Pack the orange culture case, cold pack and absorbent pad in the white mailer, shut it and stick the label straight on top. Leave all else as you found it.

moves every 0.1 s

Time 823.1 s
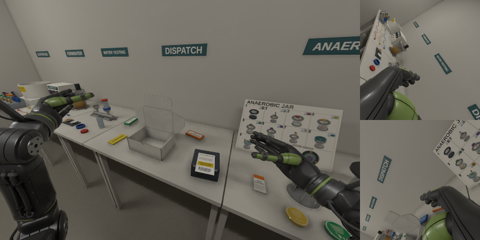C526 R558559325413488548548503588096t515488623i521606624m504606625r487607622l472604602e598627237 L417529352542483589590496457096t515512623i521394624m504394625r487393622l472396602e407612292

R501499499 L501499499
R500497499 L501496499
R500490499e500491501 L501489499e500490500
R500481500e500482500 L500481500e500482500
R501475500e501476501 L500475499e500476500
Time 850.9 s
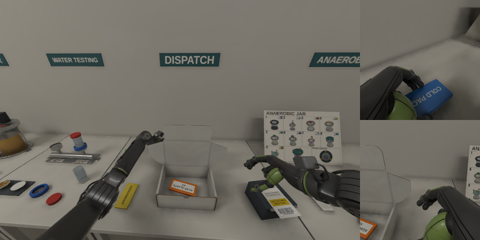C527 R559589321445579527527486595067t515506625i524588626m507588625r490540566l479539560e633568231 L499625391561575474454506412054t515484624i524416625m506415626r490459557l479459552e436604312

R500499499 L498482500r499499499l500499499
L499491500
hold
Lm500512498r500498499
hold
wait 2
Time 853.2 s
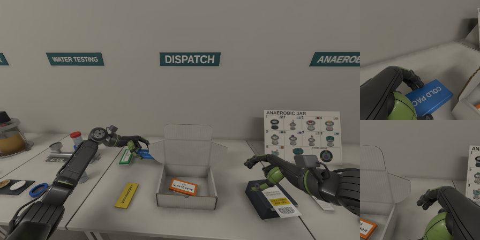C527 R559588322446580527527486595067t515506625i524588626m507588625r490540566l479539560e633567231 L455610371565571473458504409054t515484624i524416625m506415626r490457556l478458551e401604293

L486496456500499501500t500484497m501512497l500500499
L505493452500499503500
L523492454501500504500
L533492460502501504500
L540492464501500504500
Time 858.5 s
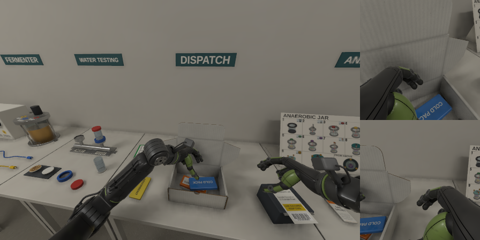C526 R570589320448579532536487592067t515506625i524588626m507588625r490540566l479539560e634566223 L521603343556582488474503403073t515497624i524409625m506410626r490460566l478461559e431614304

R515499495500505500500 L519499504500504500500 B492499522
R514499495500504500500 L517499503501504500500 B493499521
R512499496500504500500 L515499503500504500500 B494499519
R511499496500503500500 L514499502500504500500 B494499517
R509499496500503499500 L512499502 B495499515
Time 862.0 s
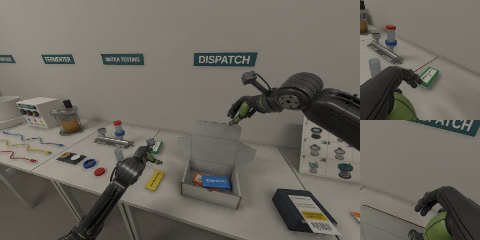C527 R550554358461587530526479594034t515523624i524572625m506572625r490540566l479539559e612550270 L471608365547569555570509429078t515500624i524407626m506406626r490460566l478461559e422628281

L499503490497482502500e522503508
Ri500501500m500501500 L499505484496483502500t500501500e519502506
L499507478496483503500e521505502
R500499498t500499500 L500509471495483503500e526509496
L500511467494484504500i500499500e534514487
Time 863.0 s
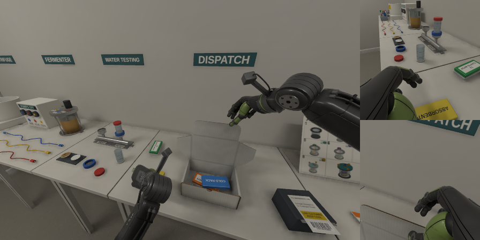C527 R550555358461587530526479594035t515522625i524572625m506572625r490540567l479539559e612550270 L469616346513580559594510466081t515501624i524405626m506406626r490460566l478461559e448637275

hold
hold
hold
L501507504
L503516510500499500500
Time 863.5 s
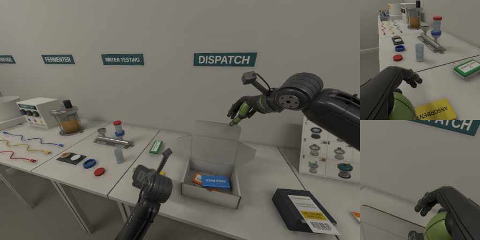C527 R550554358461587530526479594035t515522625i524572625m506572625r490540567l479539559e612550270 L469618348513579559594510466081t515501624i524405626m506406626r490460566l478461559e447637274

L504524514
L505527516t500499500
L504525514t500494500i500502500m500502499r500500499l500500499
L503520511t500497500i500503500m500502500r500499500l501500500
L502516508t500496500i500502500m500502500r500499500e497500498
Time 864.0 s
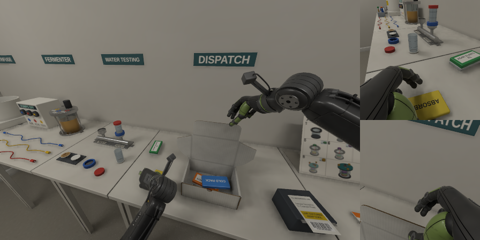C527 R550555358461587530526479594035t515522625i524572625m506572625r490540567l479539559e612550270 L472631355513580559594510467075t515497624i524407626m506407625r490460566l479461559e448638271

L501513506t500499500i500503500m500503500r500500501l500500501e497500499
L500508503t500495500i500501500m500502500r500501500e498500499
L500505501t499490500i500504500m500505499r500500498l500500498
Lt498500500i500501500m500501500r500500499l501500500
Lt496502500i500501500r500500501
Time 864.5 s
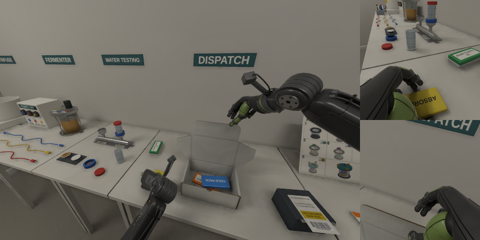C526 R550555359461587530526479594035t515522625i524572625m506572625r490540567l479539559e612550271 L472634357514579560594509467068t518494624i524411626m506411625r490460565l479461559e447638271

L499503501500499501500t496489500i500510500m500511501r500500501l500500501
L499503500i500511500m500512500
Li500511500m500512500
Lt497496500i500505500m500506500
Lt497502500i500501500m500501500
Lt497496499i500501499m499503499l500500499
Lt497490498i500504499m499505498r500500497l500500497
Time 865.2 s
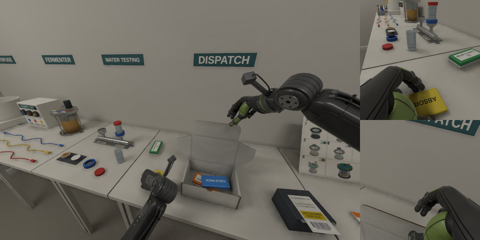C526 R550555359461587530526479594035t515522625i524572625m506572625r490540567l479539559e612550271 L472634357513579560594509467051t519487625i524423625m507420626r490460566l479461559e447638271

Lt497486498i500506499m499507498l501500497
L499501499m499508499r500500497
L499498498t497486499i499505500m499511499r500500497l501499498
L498491497l500500498
R499498499 L498480496i500503500m500513498r500500497l500500498
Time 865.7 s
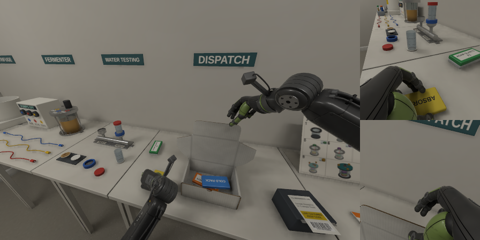C527 R550555358461587530526479594035t515522625i524572625m506572625r490540567l479539559e612550270 L472633357513579560594510467044t517483624i523431625m506419626r490460561l479460555e447638271

L498474495t500488498r500500497l500500498
L499477495
L500484497t500487498r500499498l500499498
L500492499
hold
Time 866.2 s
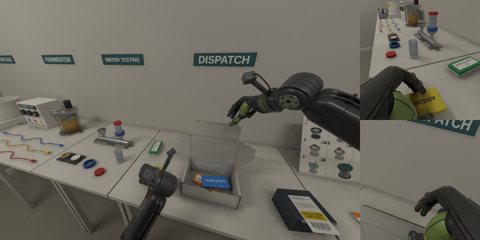C527 R550554358461587530526479594035t515522625i524572625m506572625r490540567l479539559e612550270 L472623355512579560594510467043t517484624i523432625m506419626r490459558l479459552e450637275

L499499499m500513497r499499499l500499499
hold
L501495500500502500500e497498504
L505487501500507499500r500499499e497496509
L510482503501512499500
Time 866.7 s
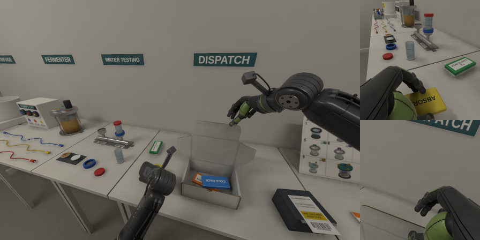C527 R550555358461587530526479594035t515522625i524572625m506572625r490540567l479539559e612550270 L473620356517579559592509461043t517484624i523432625m506419626r490458557l478458551e449636276

L514483504502516498500
L516486505502518498500
L517488505502519498500
L517489505502519499500e486496508
L518490503502519499500e484494509
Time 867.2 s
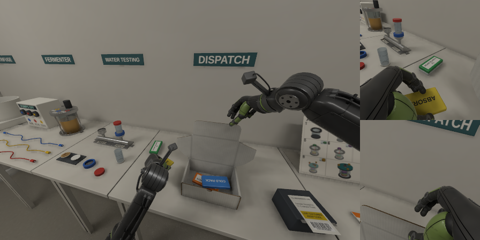C527 R550554358461587530526479594035t515522625i524572625m506572625r490540567l479539559e612550270 L483614359538577552574509433043t517484624i523432625m506419626r490458556l478458551e445635280

L520491501501519499500e488495508
L522491499501519498500
L525492497501519499500
L527492494501519500500
L529492491500519500500
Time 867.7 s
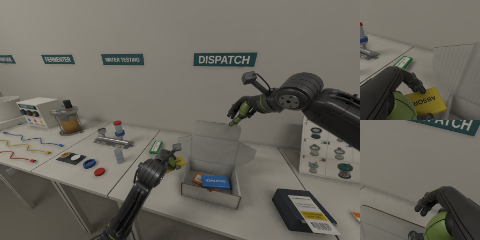C527 R550555358461587530526479594035t515522625i524572625m506572625r490540567l479539559e612550270 L498610356554576536546509412043t517484624i523432625m506419626r490458556l478458551e442632283

L531492489500519501500
L534494489500519501500e504494510
L535495489500519501500e505494511
L535496489500519501500e503492513
L537497490500519501500e503491515
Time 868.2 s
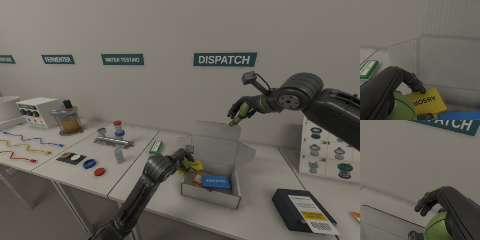C527 R550555358461587530526479594035t515522625i524572625m506572625r490540567l479539559e612550270 L517607350562577515512510401043t517484624i523432625m506419626r490458556l478458551e445629289

L537500491500519502500
L538502492500519502500
L538507493500519501500e503488515
L538515494500518501500e499489514
L528523496500514501500
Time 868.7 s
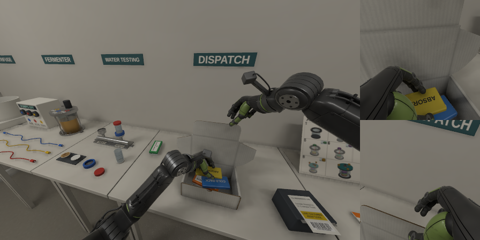C527 R550554358461587530526479594035t515522625i524572625m506572625r490540567l479539559e612550270 L537612346561579494478510403043t517484624i523432625m506419626r490458556l478458551e447624296

L515526497500508501500
L505524498500503500500
L500518499
L499511499t500490499i500499500m500511498r500499499
L499505499t500491499i500498500
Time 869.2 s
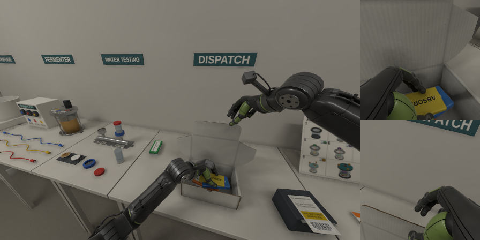C527 R550554358461587530526479594035t515522625i524572625m506572625r490540567l479539559e612550270 L540622345560579491473510404043t518484625i523432624m506419626r490457556l478458551e447626293

Lt500495500i500499500m500505499
L499502499t499500500i500501500m500501500r500501500
Lt500502500i500498500m500498500
Lt500504500i500496500m500496500
hold
Lt500501500
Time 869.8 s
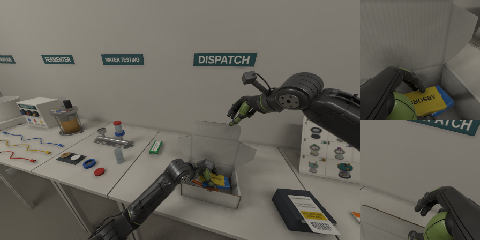C527 R550554358461587530526479594035t515522625i524572625m506572625r490540567l479539559e612550270 L540622345560579491473510404051t518488625i524429624m506415626r490458556l478458551e446626293

Li499498501
Li499498501
L499499500t499502500i499488501m500498500r500500503l500500502
L499498500t498502499i500487500m500499499r500501504l500501503
L498490500t498503500i500485500m500498499r500501507
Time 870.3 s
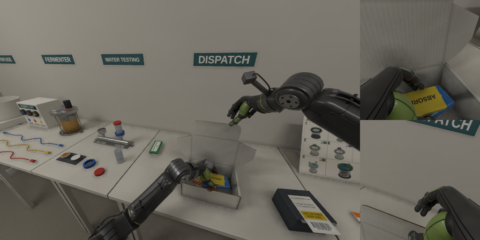C527 R550554358461587530526479594035t515522625i524572625m506572625r490540567l479539559e612550270 L540622345560579491473510404058t517489624i523418625m506413626r490458559l478459553e446626293

L497478499t498502500i500495500m500502500l501502505
L495467500t499502500i501500500m500502500r500501504l500501503
L491459502i500503500r500500502l500500503
L485459502500499499500t500498500i500501500r500500502l501500503
L479463501500498498500t500492500i500502500m500503500r500500501l501501501
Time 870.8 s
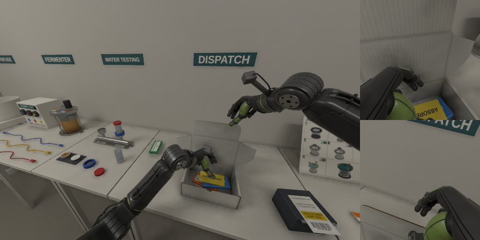C527 R550554358461587530526479594035t515522625i524572625m506572625r490540567l479539559e612550270 L536606346561579492474510404062t515491624i524414625m506414625r490460565l478460558e447620300

L469470501499496496500t500498500i500501500m500501500r500500501l501501501
L457476503498495493500t500495500i500504500m500503500r500500499
L450479506498494493500t499499500i500505500m500505500r500500501l500500501
L449479511498495495500t499501500i500501500m500501500
L451478516497497497500t500496500i500502500m500502500r499500500l500499500
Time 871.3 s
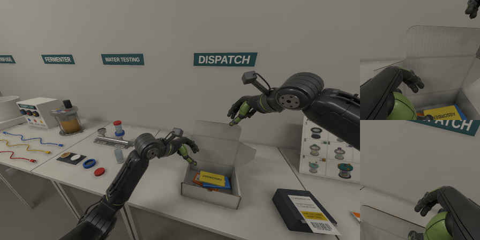C527 R550554358461587530526479594035t515522625i524572625m506572625r490540567l479539559e612550270 L514592349569573495484509402052t515486624i524419625m506419625r490460566l479461560e435619300

L452478519496498499500t500498500i500503500m500503500r499500500l501500500
L455479522496498500500t500497500i500503500m500503500r500500499l500500499
L457479527497499500500i500504500m500503500r501500500l500501500
L467485533497499498500t500497500i500501500
L482493539496499497500t500492499i500503500m500504499r500500498l500500499
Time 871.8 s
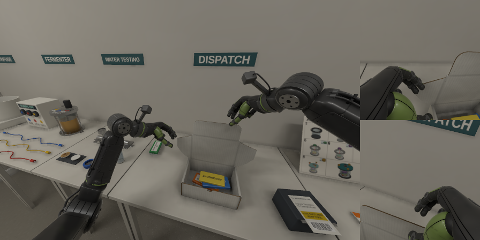C527 R550554358461587530526479594035t515522625i524572625m506572625r490540567l479539559e612550270 L491582363570571492486503401045t515483624i524423625m506423625r490460566l479461559e425609305

L496500537497499496500t500499500i500501500m500501500r499500500l500499500
L506504526499499497500t500495499i500504499m500504499r500500499l500499499
L508505514500499498500t500499500i500501500m500501500r500500501l500500501
L505501504t500494500i500503500m500503500r500500499l501500499
Lt500503501i500500501m500500501r500500501l501500501
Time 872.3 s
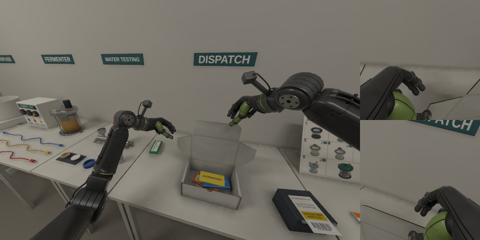C527 R550554358461587530526479594035t515522625i524572625m506572625r490540567l479539559e612550270 L492583376574567491487500401035t515476624i524426625m506426625r490460565l478461559e429606308

hold
Ll500500501
R498503501t500504500i500499500m500499500r500500499 Lt500502500
R495510503t501509498i500496499m500496499r500500498l500500499
R492515504t500505500i500495500m500495500r501500500l500500501
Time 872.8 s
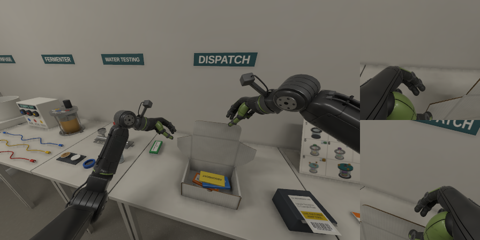C527 R549556359461587530526479594030t515525624i524571625m506570625r490540566l479539559e612551271 L492583376574567491488501401039t515480625i524426626m506426626r490460566l479461560e429606308

R490517505t500501500i500499500m500499500l500500501e496505505
R490516505t500505500i500498500m500498500r500500499l500500499
R491514505t500500499i500499500m500499500r499500500l500500499
R494510503t500506498i500496499m500496499r499500499
Rt500499500i500497500m500497500r500500501l500500501 L501499499
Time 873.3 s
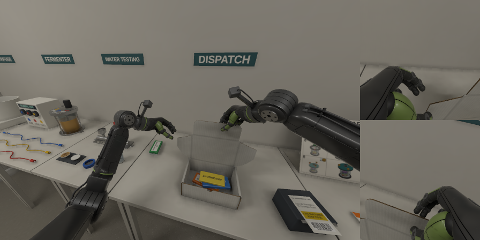C527 R544565362461587529526479594021t515530623i524567625m506566625r490540565l479539559e610554273 L492583376574567491488500401039t515480625i524426626m506426626r490460566l479461560e429606308

Rt500503500i500499500m500499500r500501500
R500499498t501507499i500498500m500498499r500500497l501501498
Rt501513497i499495499m500495498r500500497 L500499499
Rt501513496i499494498m500494498r500500497l501500497
Ri499494498m500495498r500500497l500500498
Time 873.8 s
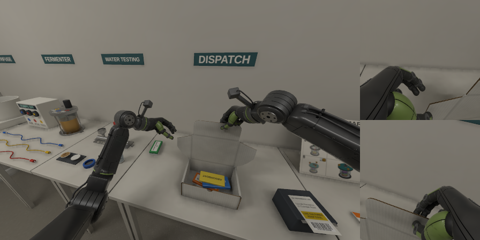C527 R544565362461587530526479594003t516542621i523561624m506560623r490540563l479540557e610554273 L492583376574567491488501401039t515480625i524426626m506426626r490460566l479461560e429606308

Rt499494503i501500501m500499502r500500503l500499503
Rt499487504i501506502m500503503
Rt499495502i500503501m500502501l500500502
Rt501509497i499496499m500496498r500501498l500501498
Rt501516495i499491498m499493497r500500497l501500497
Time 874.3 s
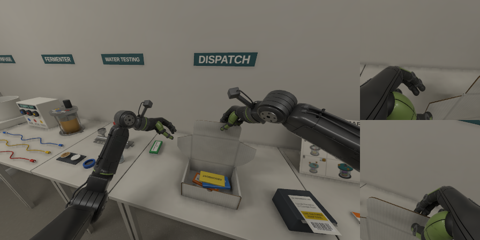C527 R544565362461587530526479594008t516538623i523562625m506560624r490540565l479539558e610554273 L492583376574567491488501401039t515480625i524426626m506426626r490460566l479461560e429606308

Rr500500497l501501497
Rm500496499r500500497
Rm500496499r500500497l500500498
Rr500500497l500500498
R500499498502500500500t501508497m500495498r500501497l500500498
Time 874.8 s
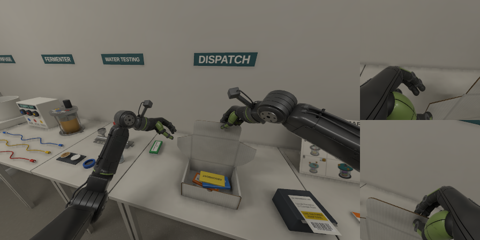C527 R544565362461587530526479594000t516544621i523558624m506557624r490540560l479540554e610554273 L492583376574567491488501401039t515480625i524426626m506426626r490460566l479461560e429606308

R500499496504500499500i500496498l500501498
R499500493510500497500r500501498l500501498
R498501490515500496500i499495499l500501498
R497502487518500495500r499501498
R497503487519500495500l500501499
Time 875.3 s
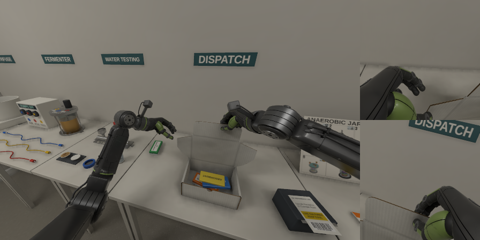C527 R544565359466581547524459588000t516544621i523559625m506556624r490542557l478541551e614558270 L492583376574567491488501401039t515480625i524426626m506426626r490460566l479461560e429606308

R497504488519500495500t500508497m499495498r500501499
R497505489518500494500
R497506489518500494500e505520493
R497508490518500495500i499492497e504522493
R497510490518499495500
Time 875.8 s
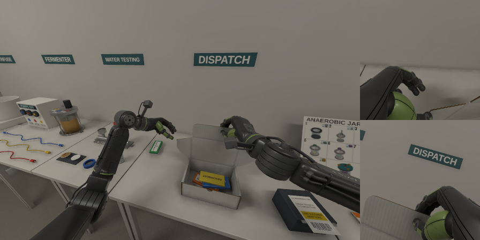C527 R542567354473563573519429568000t517545621i523560625m506557624r490543556l478542551e617569265 L492583376574567491488501401039t515480625i524426626m506426626r490460566l479461560e429606308

R497512490517499495500
R496516489515500495500
R496520488512500496500t499506498m500494497
R496527489506500498500
R496532491t500506498i499492497m500494498e499520493
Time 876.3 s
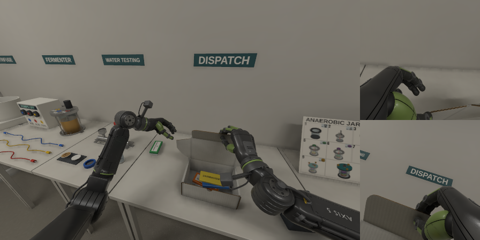C526 R541571348477543587513413547000t517547621i523561625m506559625r490542555l478542551e618583262 L492583376574567491488501401039t515480625i524426626m506426626r490460566l479461560e429607309

R498530495t500504498e498514495
R499520498t500505498i500497499m500495498e500509496
R499516499t501503498i500500501m500498499
R499514499499500500500t501502499i500504501m500501500
R499514499t501500499i500505500m500502500
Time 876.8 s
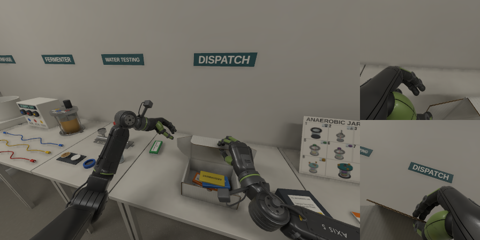C526 R540580346477543587513413547003t516543622i523559625m507563625r490543556l478542551e618588259 L492583376574567491488501401039t515480625i524426626m506426626r490460566l479461560e429606309

R499515500t501502499i500502500m499498500
R499515501t501500499i500503500m499498499
R499517501t500492501i500507501m499501499r500499501l500499501
R500518502t500486501i500505500m500502498r500497503
R500518503t500483502i500504500m500501499r500498506l501498505
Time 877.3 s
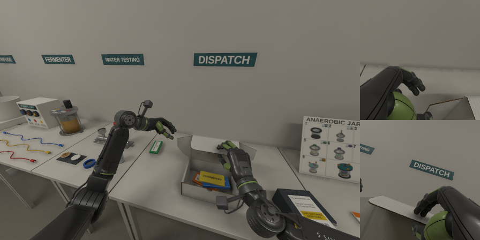C526 R540587345477543587513413547020t516534623i523567625m506572626r490541557l478541551e617592257 L492583376574567491488501401039t515480625i524426626m506426626r490460566l479461560e429606309

R500515503i501503500m500501499l501499503e500503499
R499511500i501504500m500500499r500500503l501499505
R498499493r500500502l500499504
R496488484r500500502l500499504
R495480475m500496499r500500502l500500502
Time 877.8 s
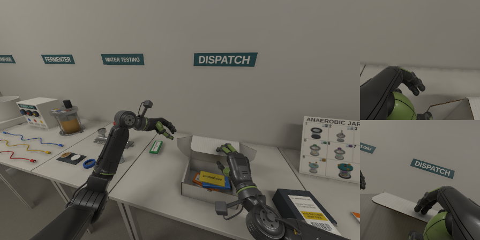C527 R539588342476544587513413548037t515522624i524572625m507576625r490540563l478539558e617592256 L492583376574567491488501401039t515480625i524426626m506426626r490460566l479461560e429606308

R497478470497499501500m499496500r500500502e507489496
R512481478492498506500m499496500r500500502e516480486
R528485489488497510500t500499500i500501500m500497500e524472473
R536487494486497511500e526469465
R537488495485497512500e523469462
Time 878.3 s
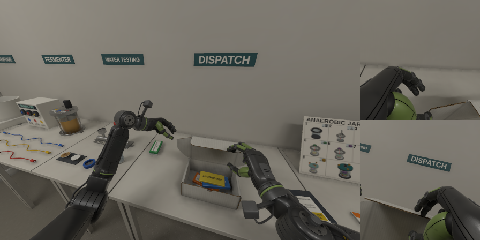C527 R547579333468554578520424561036t515521624i524572625m506572625r490540566l478539559e627581246 L492583376574567491488501401039t515480625i524426626m506426626r490460566l479461560e429606308

R537489497485496512500m500499500e518470461
R537490499485497512500t500499500e515470463
R537491502485497512500m500501500e510475468
R537493505484498511500i500501500m500502500
R536496509485499511500 L499498499500500500500
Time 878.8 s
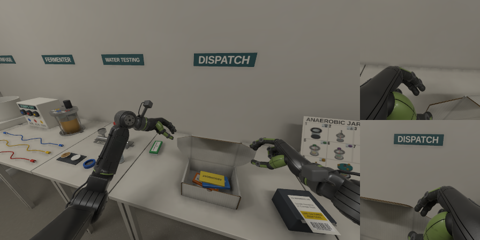C526 R566576333451565558530450581037t515520624i524573625m506572625r490540566l478539559e634567228 L492583376574567491488501401039t515480625i524426626m506426626r490460566l479461560e429607309

R535500513485499511500t500499500m500502500
R535502518484500511500
R534504521484501511500
R525508523484501511500
R516512523484501510500
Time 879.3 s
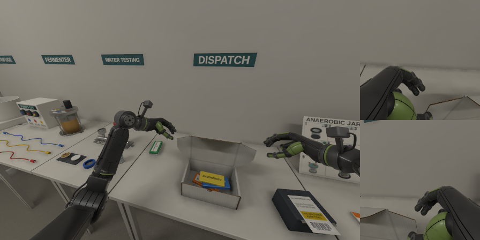C527 R584578343437567539538482591039t515520624i524574625m506574625r490540566l478539559e633562231 L492583376574567491488500401039t515480625i524426626m506426626r490460566l479461560e428607308

R505513520486501508500
R498511516490501506500e493498522
R497506508495501503500 L499499499
hold
hold
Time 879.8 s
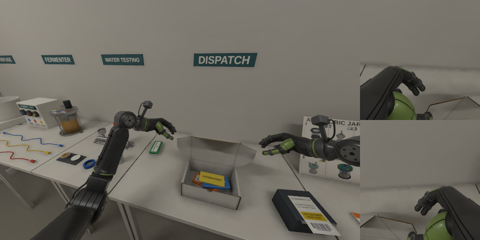C527 R585583350432567529539500592039t515520624i524574625m506574625r490540566l478539559e631562239 L492584376574567491488500401039t515480625i524426626m506426626r490460566l479461560e428607308

R499499499
R498500500 L501500499t500498500i500502500m500501500
R494504502t500505500i499498500m500498500 L505504499t500494499i500504499m500503499r500500499l500500499
R490509504i500496500m500496500 L511509498t500495500i500505500m500505500r499500500l501500500
R487512506i500496500 L514511497t500495499i500503499m500503499r500500499l501500500
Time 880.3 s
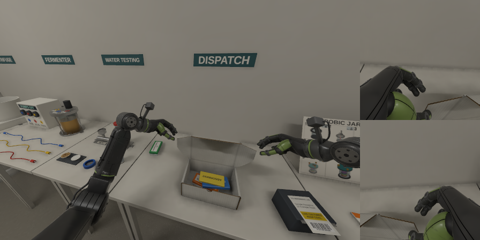C527 R583585351432567529539500592034t515523624i524572625m506572625r490540566l478539559e631563241 L494586376574567491488500401032t515476624i524429625m506429625r490460566l479461559e430608308

R487513506t500501500i500500501m500500501 L515512497t500497500i500504500m500504500r500500501
R487512506t500506499i499498500m500498500r500500499l500500499 L514511497i500502500m500501500r501500500
R487512505t500503500i500495500m500495500r500500501l501500500 L513511497t500494499i500503500m500503500r500500498l500500498
R491507503t500503501i500494500 L509507498t500497500i500504500m500504500r499500500l499500500
R495503501t500502501i500495500m500495500l500500501 L504503498t500497499i500502499m500502499r499500500
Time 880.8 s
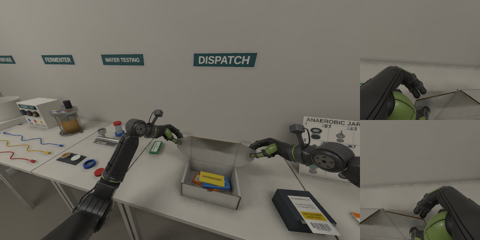C527 R577592354432567529539500592024t515528624i524566626m506567625r490540566l479539559e629565245 L501592375574567491488500401021t515470624i524434625m506434625r490460565l479461558e433612306

Rt500503499i500498499m500498499r500500499 Lt500500501i500502500m500502500r500500501l500500501
Rt501509498i500495499m500495499r500500497l500500498 Lt500497500i500502500m500502500
Rt500502499i500499500m500499500r499500500l501500500 Lt500499501m500503501
Rt500505499i500497500m500498500r500500499l500500499 Lt500497500i500504500m500504500
Rt499500501i500497500m500497501r500500502l500500501 Lt500497500i500504500m500504500
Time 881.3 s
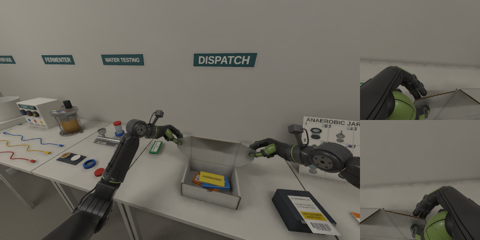C527 R576592354432567530539500592013t516534623i523562625m506563624r490540565l479539559e629565246 L502592374574567491488500401015t515468624i524438625m506438625r490460566l478461559e433612306

Ri500496500 Lt500496500i500504500m500505500
Rt500501501i500496500m500496500 Lt500496500i500504500m500504500
Rt500503500i500496500m500495500 Lt500496500i500504500m500505500
Rt500504500 Lt500496500i500504500m500505500
Rt500505499m500498499r500500499 Lt499496500i500504500m500505500
